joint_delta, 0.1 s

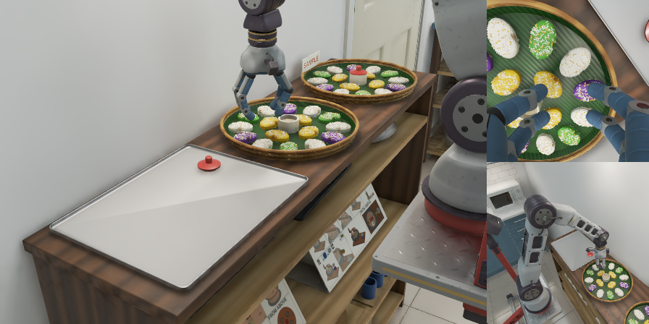R joints 4 19 119 -2 40 -51, 744 -44 84, 3 -3 -100, 66 75 0, 45, tips 19 -30 146, 18 30 147, -18 30 146, -18 -30 146. Torso joints 418. Camera 139 914 544, 50 -73 -46, -83 -56 -3

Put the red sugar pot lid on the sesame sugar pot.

R434507489492492497501t500501500i500500500m500500501r500500500
